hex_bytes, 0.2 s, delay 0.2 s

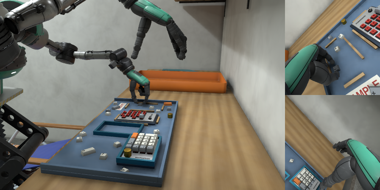R 38 67 638, 0 100 0, 100 0 5, 96, tips 15 -12 123, 21 106 124, 4 106 125, -13 107 122, -28 104 102. L -12 312 1039, 0 100 0, -95 0 31, 13, tips 15 -27 124, 15 -67 125, 7 -43 74, -10 -40 66, -21 -39 59. Base. Camera 347, 0 27 96, 100 1 0

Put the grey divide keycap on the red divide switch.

800800800800800800000800800800800800800800800800800800800800800800801801807800800800FC18017E180180E829801800800800800800800800800800800800800
